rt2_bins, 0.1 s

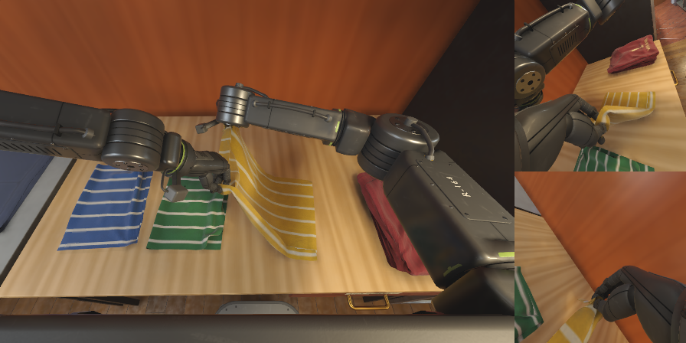R 594 85 1056, 21 0 -98, 93 31 20, 0, tips 12 40 101, 18 46 105, 8 48 106, -10 41 102, -23 43 92. L 359 85 1082, -14 0 -99, -66 75 9, 0, tips 14 -44 100, 18 -48 106, 4 -32 102, -11 -38 102, -23 -39 91. Base. Head 0 54. Camera 127 1 1478, 58 0 -82, 0 -100 0

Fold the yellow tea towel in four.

0 130 129 141 128 126 130 255 128 128 128 128 128 128 128 128 128 128 128 128 128 128 128 129 128 138 127 129 126 255 128 128 128 128 128 128 128 128 128 128 128 128 128 128 128 128 128 128 128 128
